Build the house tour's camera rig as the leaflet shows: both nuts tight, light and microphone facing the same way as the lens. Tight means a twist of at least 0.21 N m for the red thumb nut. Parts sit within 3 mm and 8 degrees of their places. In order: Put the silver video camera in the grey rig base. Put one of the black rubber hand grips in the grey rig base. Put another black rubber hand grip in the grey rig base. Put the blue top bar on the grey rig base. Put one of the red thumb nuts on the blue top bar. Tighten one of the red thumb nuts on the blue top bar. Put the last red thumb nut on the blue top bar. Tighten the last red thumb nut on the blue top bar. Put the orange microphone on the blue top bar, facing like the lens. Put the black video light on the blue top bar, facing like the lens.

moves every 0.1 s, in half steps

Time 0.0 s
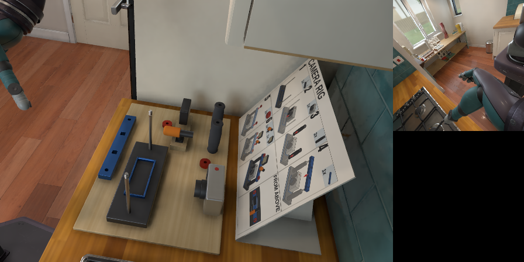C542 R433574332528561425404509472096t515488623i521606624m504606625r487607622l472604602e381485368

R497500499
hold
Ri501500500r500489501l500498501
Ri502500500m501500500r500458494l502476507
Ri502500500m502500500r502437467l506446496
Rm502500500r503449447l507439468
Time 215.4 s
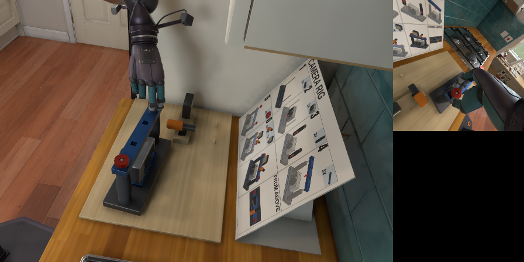C542 R486621403501600501514501401021t515528624i524564626m506564625r490543556l478541551e392554450

R497498499501622502500t502514496i498491497m500493497
R497496499501624502500t502515496i498490497m500492497e609530439
R497496499501624502500
R497496499501612502500t502516496m500492497
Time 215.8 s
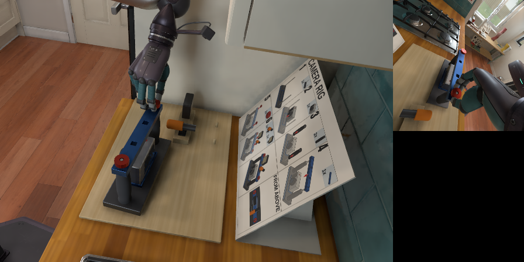C542 R486621403501600500452500413021t515528624i524564625m506564625r490543556l478541551e407560442

R496496498501580502500
hold
Rt502514496
Rt502513496i499491497m500494498
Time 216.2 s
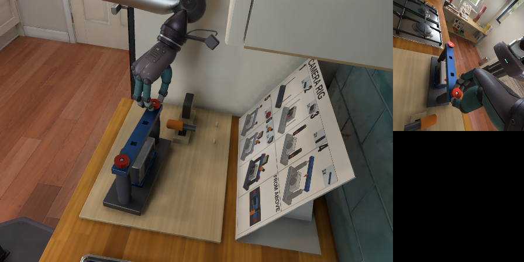C542 R486621403500600500430500428021t515528624i524564625m506564625r490543556l478541551e415560436

Rt502512497i499492498
Rt501512497m500495498
Rt501508498i499495499m500497499
Rt500502500i500499500m500499500
R497496499500498500500t500499500i500501500m500501500e501490497
Rt500497500i500503500m500503500e502486496
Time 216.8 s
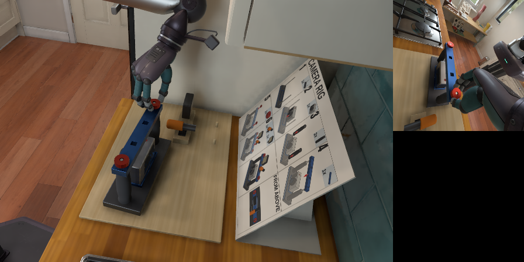C542 R486621403500600500430500428023t515526625i524565626m506565626r490543556l478541551e416560436

R497496499500492500500t500494500i500507500m500508500r500500501l500500501
R497492499500482500500t500493500i499509500m500509500r500500503
R497490499500462500500t500496500i500506500m500506500r500499503l500498505
R497490499500432500500r500498507l500499503
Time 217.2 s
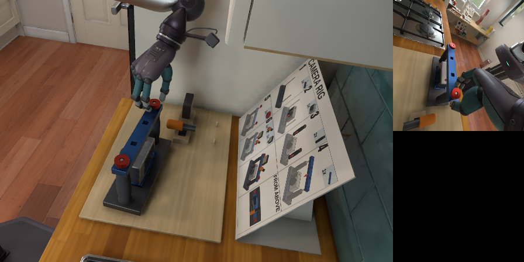C542 R486620403500600500436500423038t515520624i524573626m506573626r490542558l478541553e414557436

R496492498500406500500l501497504
R496494498500388500500r500500504l501498503
R496496498499380498500r500500502l501499503
R496496498499376498500r500500502e397458547
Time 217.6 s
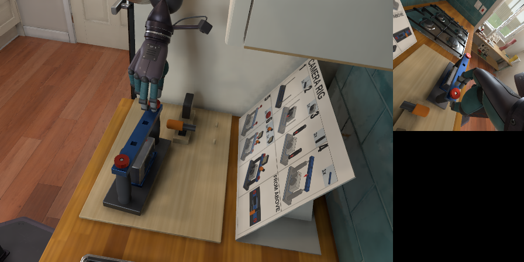C542 R486619403500600501475501403039t515520624i524574626m506574626r490541564l479538557e402553445

R496496498498378497500
R496496498498382497500l500501501
R496496498498388497500
R496498498498396497500
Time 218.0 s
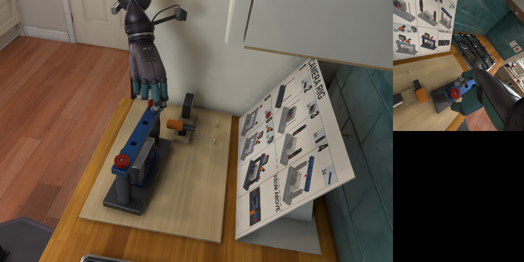C542 R486619403500600502537502407039t515520624i524574626m506574626r490540566l479539559e389543448

R496498498498402497500
R496498498498410497500
R496498498499414498500
R496498498499420498500
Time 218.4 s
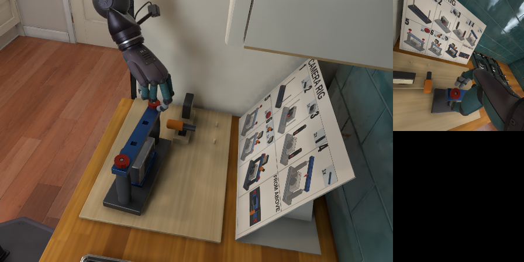C542 R486619403499600501581501442039t515520624i524574626m506574626r490540566l479539559e388525440

R498498497499422498500
R497498499501426497500
R497496499501428497500
R498492501501432497500
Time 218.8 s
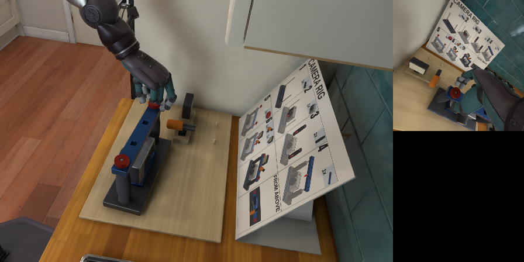C542 R486620402499600500598501478039t515520624i524574626m506574626r490540566l479539559e397506417

R500490500501436497500
R500490500501438497500
R498492501502438499500
R497494499502434499500
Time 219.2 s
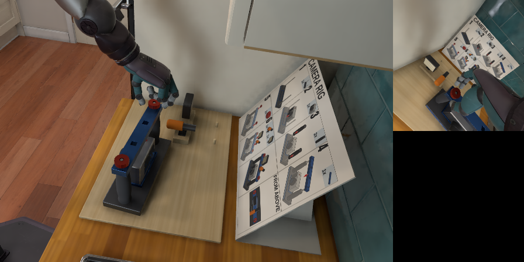C542 R486620403500600499599501512039t515520624i524574626m506574626r490540566l479539559e405498390

R499494498502430499500
R499496498502422499500
R499496498503416501500e537548311
R499496498503402501500
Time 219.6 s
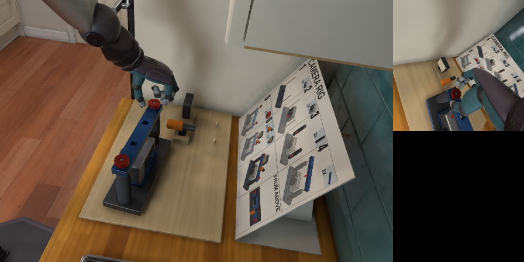C542 R486620403500600499587501549039t515520624i524574626m506574626r490540566l479539559e411501362

R499496498503386501500
R498496497503372501500e548608345
R499496496503366501500
R498498494503366501500
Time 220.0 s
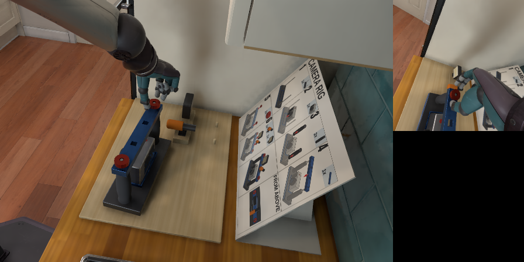C542 R486619403501600499543501590039t515520624i524574626m506574626r490540566l479539559e418514339

R497500495503366501500
R495502493501366502500
R495502496501364502500
R495504496499360503500
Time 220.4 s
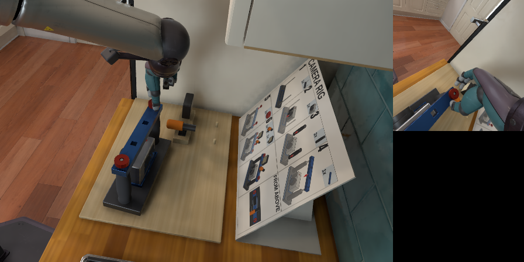C542 R487618403502600500474500597039t515520624i524574626m506574626r490540566l479539559e428530335

R493504497498354504500
R493508497498366504500
R492512498496392505500
R492514498498426504500
